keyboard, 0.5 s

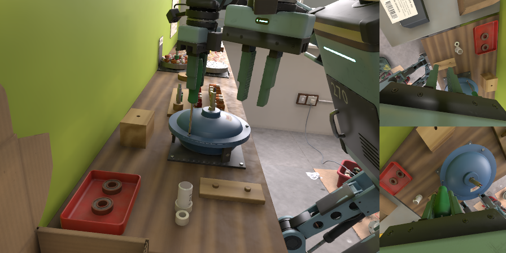R 29 178 634, 0 100 -1, 49 1 87, 27. L 108 129 416, -1 100 1, -84 -1 55, 22. Base. Camera 387, 4 42 91, 100 -9 0

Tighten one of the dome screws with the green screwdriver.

R> r14 q1 x27
